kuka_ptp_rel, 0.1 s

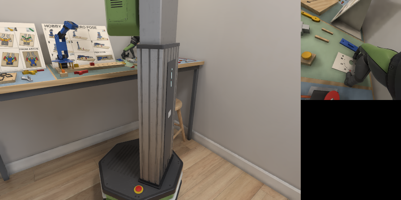R joints -57 105 65 51 69, 380 -556 799, -4 1 -100, 72 69 -3, 34, tips 16 14 108, 15 82 109, 6 44 74, -10 40 66. Torso joints 615. Base. Camera -364 715 990, 36 -86 -37, -92 -39 0

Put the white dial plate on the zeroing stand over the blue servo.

PTP_REL {A1 0.08, A2 0.10, A3 -0.06, A4 0.01, A5 0.10}
GRIP(18.8)
SET_middle({middle_x 0.0, middle_y 0.0, middle_z -1.0})
SET_ring({ring_x 0.0, ring_y -0.3, ring_z -1.3})
